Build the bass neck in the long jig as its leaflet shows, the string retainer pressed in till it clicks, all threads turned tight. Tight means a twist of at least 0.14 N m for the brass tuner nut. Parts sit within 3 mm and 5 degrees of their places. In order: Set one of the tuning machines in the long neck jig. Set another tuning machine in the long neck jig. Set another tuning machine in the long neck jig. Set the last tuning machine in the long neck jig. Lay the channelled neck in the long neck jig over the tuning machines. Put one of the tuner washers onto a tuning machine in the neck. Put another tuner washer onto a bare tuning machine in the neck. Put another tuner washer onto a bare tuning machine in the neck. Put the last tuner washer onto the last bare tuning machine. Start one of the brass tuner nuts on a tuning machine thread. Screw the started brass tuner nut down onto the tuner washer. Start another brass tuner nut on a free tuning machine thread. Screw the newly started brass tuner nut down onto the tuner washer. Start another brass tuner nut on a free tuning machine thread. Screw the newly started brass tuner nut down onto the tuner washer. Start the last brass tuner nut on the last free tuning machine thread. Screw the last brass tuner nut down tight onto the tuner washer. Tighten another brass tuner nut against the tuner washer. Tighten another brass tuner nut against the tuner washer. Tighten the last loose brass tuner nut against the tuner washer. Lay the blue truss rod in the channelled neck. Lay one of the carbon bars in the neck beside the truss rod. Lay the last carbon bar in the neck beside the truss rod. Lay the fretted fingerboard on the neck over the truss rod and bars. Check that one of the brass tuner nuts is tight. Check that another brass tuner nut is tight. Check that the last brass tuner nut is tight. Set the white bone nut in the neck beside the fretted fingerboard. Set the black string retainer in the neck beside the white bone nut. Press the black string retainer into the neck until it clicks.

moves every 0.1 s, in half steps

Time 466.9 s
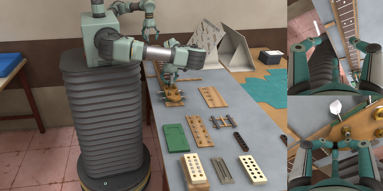C533 R533666533500600500418500443014t500486633i513507633m487508632e547595465 L506630638501600500596499527081t500549647i542476646m458475647e445585671

hold
Rt500501499i499499499m501499499
Rt500500501i500501500m500500501
Rt500498500i501501500m498501500
Rt500497500i503502500m497502500
Rt500496499i504502500m496502500
Rt500496500
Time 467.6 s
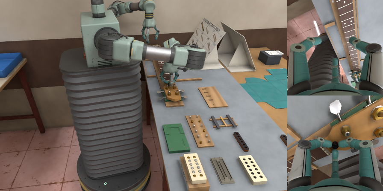C533 R533665533500600500417500443020t500482633i516509633m484509632e547595465 L506630638501600500596499527081t500549647i542476646m458475647e444585671

Rt500497500
hold
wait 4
R499488498t500492499i507504499m493504500
R500476497t500487503i514508505m486508506
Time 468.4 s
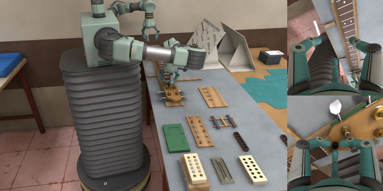C533 R533665533500600500417500444028t500477633i519511633m481511632e547595465 L506630638501600500596499527081t500549647i542476646m458475647e445585671

R502458490t500484509i518511513m482511513
R506442479t500485512
R513426457
R521412436m498501502
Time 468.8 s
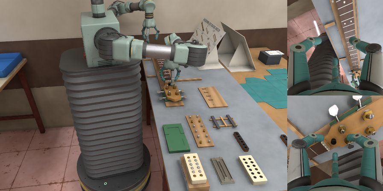C533 R534657530500600500417500444068t500458645i537522645m463521645e547589462 L506630638501600500596499527081t500549647i542476646m458475647e445585671

R529404415
R533406407
R530418410
R526436418
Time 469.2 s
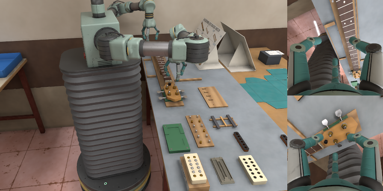C533 R539641516500600500417501444070t500457645i537522646m463522646e543577446 L506630638501600500596499527081t500549647i542476646m458475647e445585671

R521460439
R514480458
R507494478
hold
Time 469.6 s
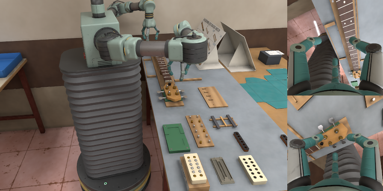C533 R542637508500600500418500443070t500457645i537522646m463522646e540574437 L506630638501600500596499527081t500549647i542476646m458475647e444585671

R499500496
hold
hold
hold
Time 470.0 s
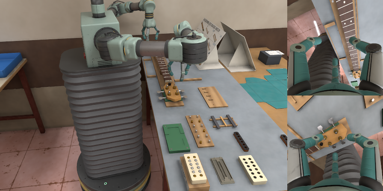C533 R542637507500600500418500443070t500457645i537522646m463522646e540574437 L506630638501600500596499527081t500549647i542476646m458475647e444585671

hold
hold
hold
hold
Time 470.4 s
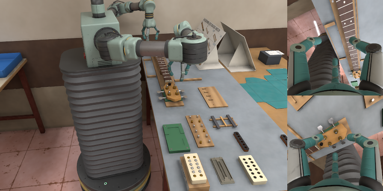C533 R542637507500600500417500443070t500457645i537522646m463522646e540574437 L506630638501600500596499527081t500549647i542476646m458475647e444585671

hold
hold
hold
hold
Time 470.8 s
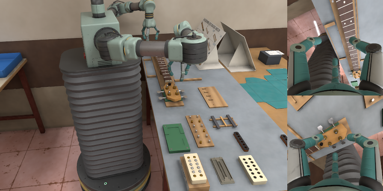C533 R542637507500600500417500444070t500457645i537522646m463522646e540574437 L506630638501600500596499527081t500549647i542476646m458475647e444585671

done
